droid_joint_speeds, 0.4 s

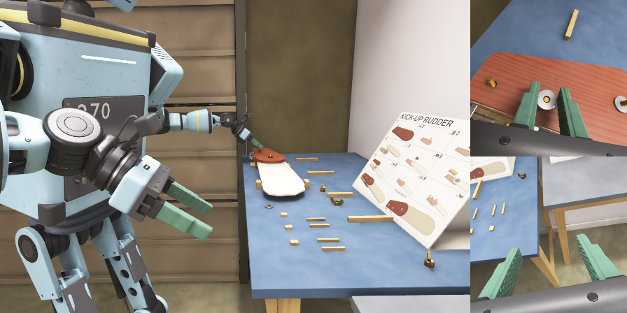R joints 71 70 -82 134 -158 46 62, 452 -219 165, 74 35 -57, 43 -90 1, 70. L joints -33 43 53 94 -119 41 -4, 256 763 78, 67 38 -64, 50 -87 1, 24. Torso joints 506. Base. Camera 641 -568 348, -35 91 -23, 93 36 -2

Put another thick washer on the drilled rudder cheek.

[0.00, 0.00, 0.00, 0.00, 0.00, 0.00, 0.00, 0.37, 0.01, 0.00, -0.02, -0.02, -0.01, -0.02, -0.01, 1.00, 0.000, 0.000, 0.000, 0.000]
